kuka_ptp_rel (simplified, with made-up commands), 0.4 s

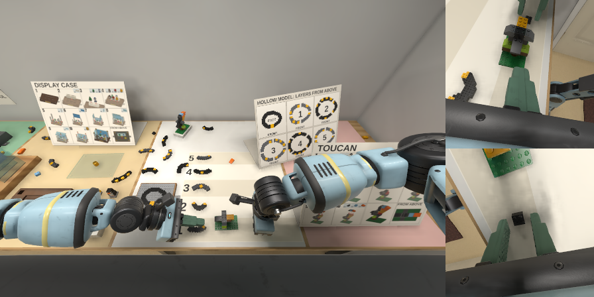R joints 98 32 -114 123 -114 71 11, 317 -114 27, -1 1 -100, 100 -7 -1, 30. L joints 80 56 -108 124 87 -12 -39, 310 73 56, 5 -84 -54, -100 -7 0, 0. Torso joints 471. Base. Head 0 48. Camera 149 0 589, 67 0 -74, 0 -100 0

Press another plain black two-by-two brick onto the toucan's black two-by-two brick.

R: PTP_REL {A1 -1.04, A2 -0.28, A3 -0.47, A4 -0.90, A5 -1.12, A6 -0.55, A7 -0.06}
L: PTP_REL {A1 0.01, A2 0.00, A3 0.01, A4 0.01, A5 -0.05, A6 -0.01, A7 0.05}
